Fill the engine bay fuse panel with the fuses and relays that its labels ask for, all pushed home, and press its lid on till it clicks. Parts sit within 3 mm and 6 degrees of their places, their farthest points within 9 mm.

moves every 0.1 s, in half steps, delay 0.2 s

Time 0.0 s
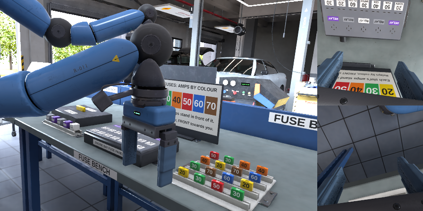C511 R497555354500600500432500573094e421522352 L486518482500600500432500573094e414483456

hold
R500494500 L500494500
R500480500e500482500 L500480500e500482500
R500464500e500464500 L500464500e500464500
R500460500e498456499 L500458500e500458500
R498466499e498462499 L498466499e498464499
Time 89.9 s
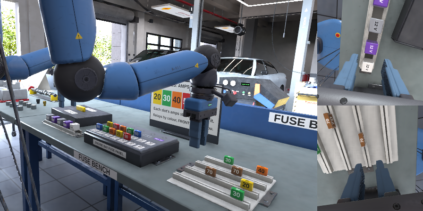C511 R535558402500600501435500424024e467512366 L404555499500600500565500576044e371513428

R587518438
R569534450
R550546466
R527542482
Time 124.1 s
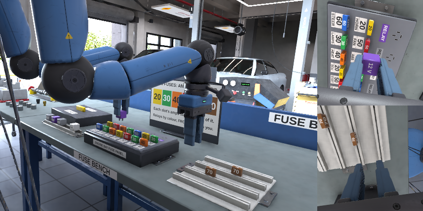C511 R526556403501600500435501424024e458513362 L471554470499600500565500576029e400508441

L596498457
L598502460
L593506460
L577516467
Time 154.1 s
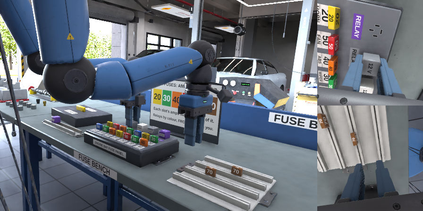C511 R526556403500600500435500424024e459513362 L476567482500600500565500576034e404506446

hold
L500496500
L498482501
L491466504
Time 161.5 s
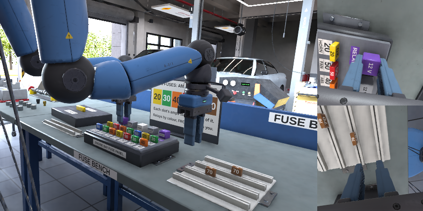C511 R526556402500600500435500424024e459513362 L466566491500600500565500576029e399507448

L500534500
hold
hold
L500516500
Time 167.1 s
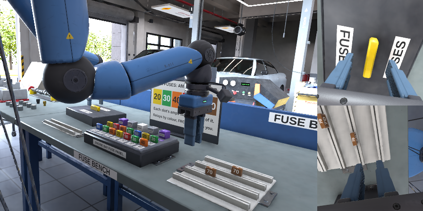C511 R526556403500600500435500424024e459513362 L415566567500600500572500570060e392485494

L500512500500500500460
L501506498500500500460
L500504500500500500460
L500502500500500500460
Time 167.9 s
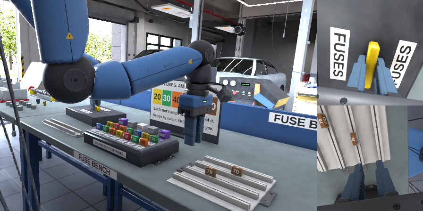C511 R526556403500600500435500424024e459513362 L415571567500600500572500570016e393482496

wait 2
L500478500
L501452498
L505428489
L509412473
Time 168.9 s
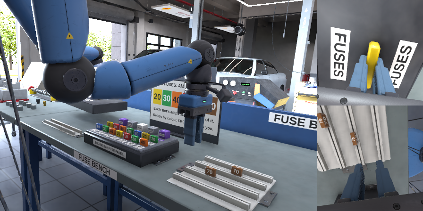C511 R526556403500600500435500424024e459513362 L418550559500600500571500570015e391495482

L541490399
L544498398498498499500
L547500399498496499500
L551500402
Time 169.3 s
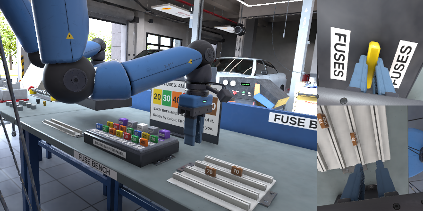C511 R526556403500600500435500424024e459513362 L427545538500600501570499571015e391504466

L555500403498498499500
L557500403
L558500406500498500500
L561500409500498500500
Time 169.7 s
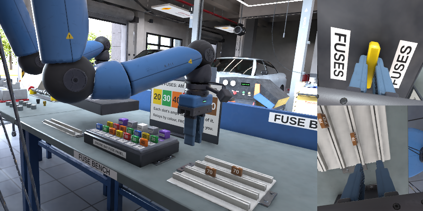C511 R526556403500600500435500424024e459513362 L438545517500600500569500573015e391508454

L561500409498498499500
L563500409498498499500
L565500410
L565500410500498500500
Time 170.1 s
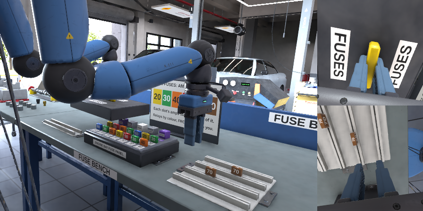C511 R526556403500600500435500424024e459513362 L451545497500600500567500574015e392509447

L565500410
L567498412499498498500
L566504414499498498500
L561512419498498499500
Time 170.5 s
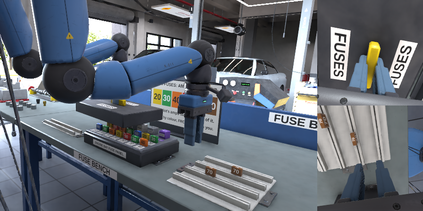C511 R526556403500600500435500424024e459513362 L465545477500600501566500575015e397509442

L545528438500498500500
L529544462500498500500
L512542485
L503528497
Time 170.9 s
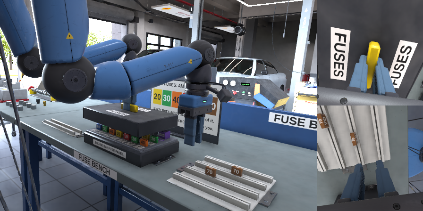C511 R526556403500600500435500424024e459513362 L476550462500600501565500576015e401508439

L500514500
hold
hold
L501506498
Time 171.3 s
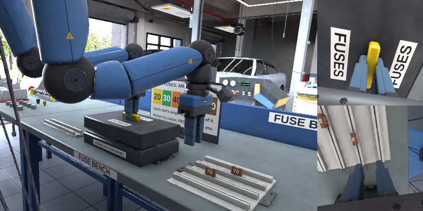C511 R526556403500600500435500424024e459513362 L477556461500600500565500576015e401508439

L501514498
L498516499
L498514501
L500516500
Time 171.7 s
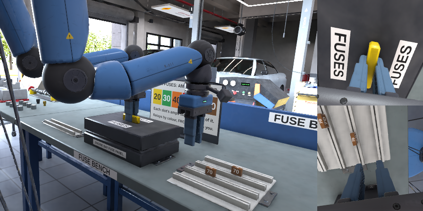C511 R526556403500600500435500424024e459513362 L477558460500600500565500576015e400508439

L500518500
L500524500
L500532500
L500532500
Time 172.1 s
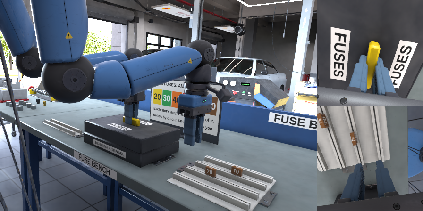C511 R526555402500600500435500424024e459512362 L477560461500600500565500576015e401508439

hold
hold
L500514500
L500502500500500500521
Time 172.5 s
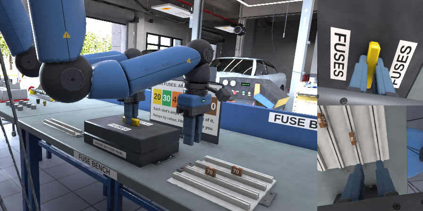C511 R525556402501600500435500424024e458513362 L477560461500600500565500576015e401508439

L500498500
hold
hold
hold
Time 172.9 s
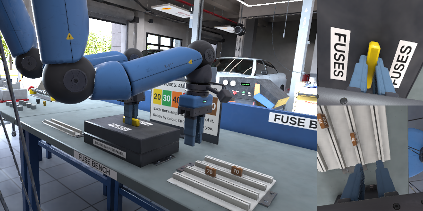C511 R526556403500600500435500424024e459513362 L477560461500600500565500576015e400509439

hold
hold
hold
hold
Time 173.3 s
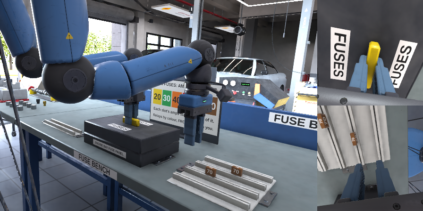C511 R526556403500600500435500424024e459513362 L477560461500600500565500576017e400508439

hold
L498496499500500500534
L500480500
L498464501
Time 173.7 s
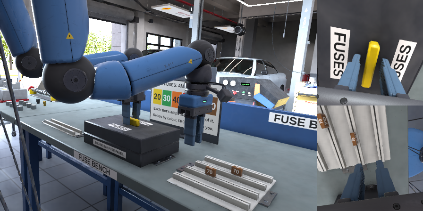C511 R526556403500600500435500424024e459513362 L477559461501600500565500576043e400508439

L481462516
L461470531
L447482544
L444490547
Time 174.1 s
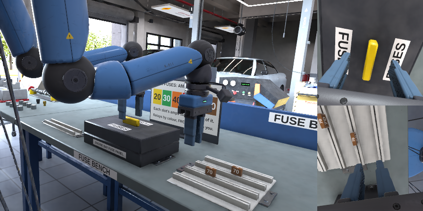C511 R526556403500600500435500424024e459513362 L474552463501600500565500576070e398509439

L458486534
L476476519
L492472508
L499476502
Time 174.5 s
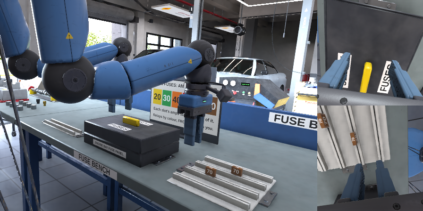C511 R526556403500600500435500424024e459513362 L464549471501600500565500576070e393510440

L501486498
hold
hold
hold
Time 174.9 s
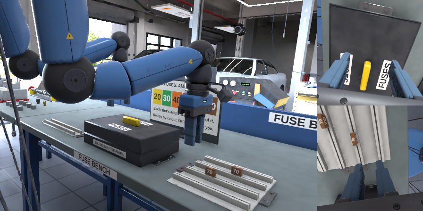C511 R526556403500600500435500424024e459513362 L464545472501600500565500576070e394510441

hold
hold
hold
hold
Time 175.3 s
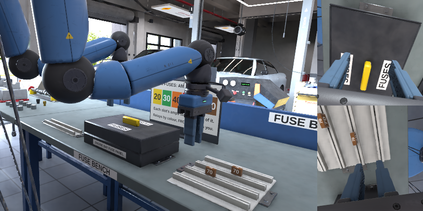C511 R526556403500600500435500424024e459513362 L463545472501600500565500576070e394510440

hold
hold
hold
hold
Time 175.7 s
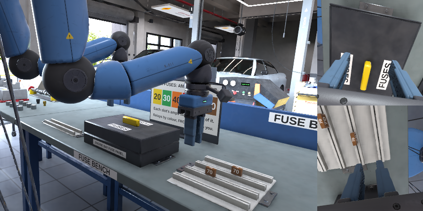C511 R526556403500600500435500424024e459513362 L463545472501600500565500576070e394510441

hold
hold
hold
hold
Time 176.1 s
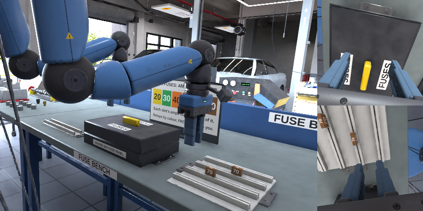C511 R526556403500600500435500424024e459513362 L463545472501600500565500576070e394510441

done
